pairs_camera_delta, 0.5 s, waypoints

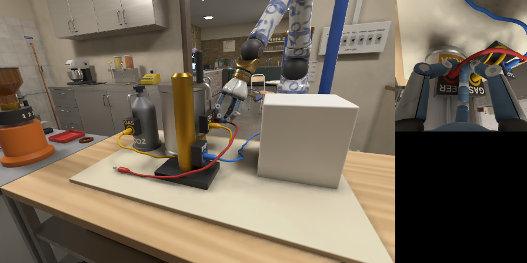R 95 -42 668, -35 92 20, -35 7 -94, 5, tips 0 -15 145, 5 5 142, -3 8 142. Base. Camera 1114, -4 -94 -34

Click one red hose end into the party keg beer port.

position x=+5 y=+1 z=-2 rotation rx=+0.1 ry=+0.2 rz=-0.5 grip=-5 thumb thumb_x=+0 thumb_y=+4 thumb_z=-3 index index_x=+1 index_y=-2 index_z=-2 middle middle_x=-1 middle_y=-3 middle_z=-2 | base forward=+0 left=+0 turn_left=+0.1
